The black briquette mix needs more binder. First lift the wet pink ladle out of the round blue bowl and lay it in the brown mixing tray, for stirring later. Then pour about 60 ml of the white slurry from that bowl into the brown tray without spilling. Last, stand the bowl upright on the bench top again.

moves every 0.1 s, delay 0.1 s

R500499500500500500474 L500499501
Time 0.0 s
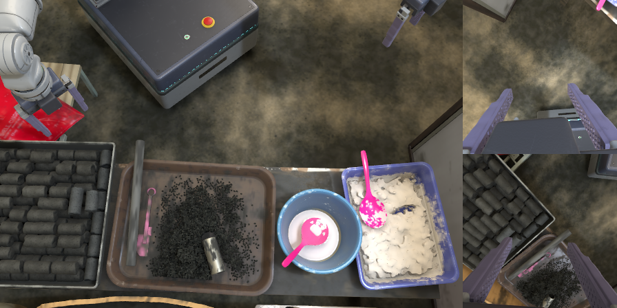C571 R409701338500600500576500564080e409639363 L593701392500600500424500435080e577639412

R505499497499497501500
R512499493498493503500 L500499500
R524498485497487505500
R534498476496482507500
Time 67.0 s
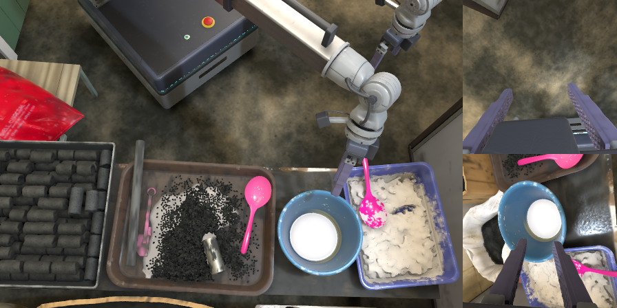C571 R555723307484586451530551580038e546669355 L593732392500600500424500435080e577669411

hold
hold
hold
hold
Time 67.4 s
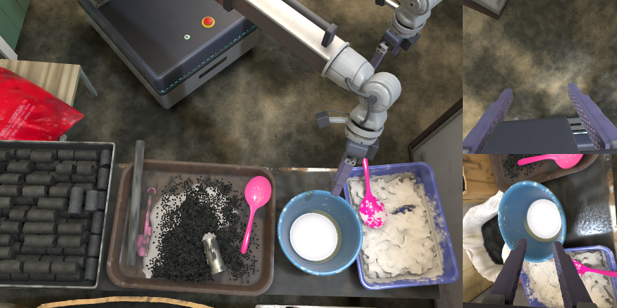C571 R555723307484586451530551580038e546669355 L593732392500600500424500435080e577669411

hold
hold
hold
hold
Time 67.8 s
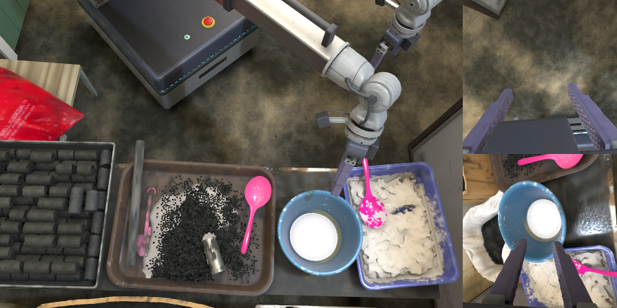C571 R555723307484586451530551580038e546669355 L593732392500600500424500435080e577669411

hold
hold
hold
hold
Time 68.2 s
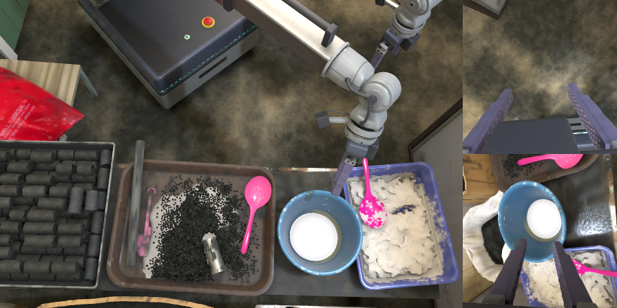C571 R555723307484586451530551580038e546669355 L593732392500600500424500435080e577669411

hold
hold
hold
hold
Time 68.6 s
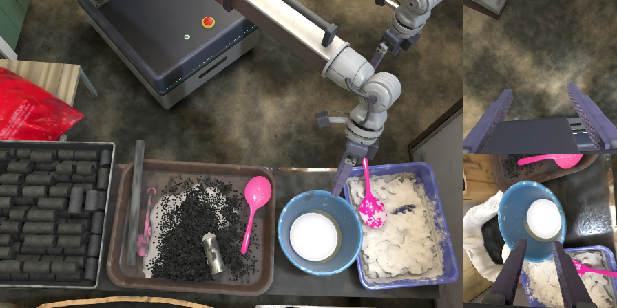C571 R555723307484586451530551580038e546669355 L593732392500600500424500435080e577669411

hold
hold
hold
hold
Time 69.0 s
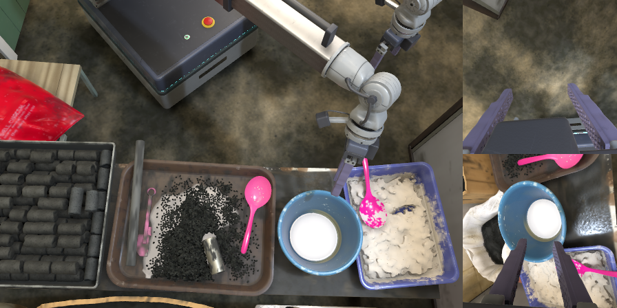C571 R555723307484586451530551580038e546669355 L593732392500600500424500435080e577669411

hold
hold
hold
hold
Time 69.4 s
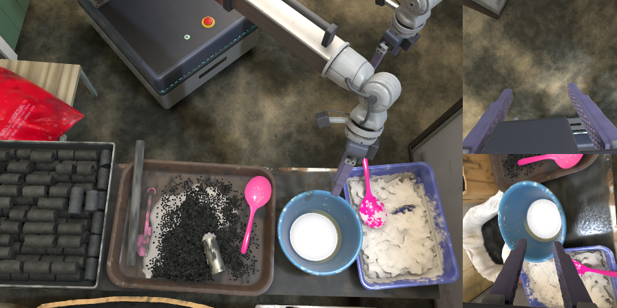C571 R555723307484586451530551580038e546669355 L593732392500600500424500435080e577669411

hold
hold
hold
hold
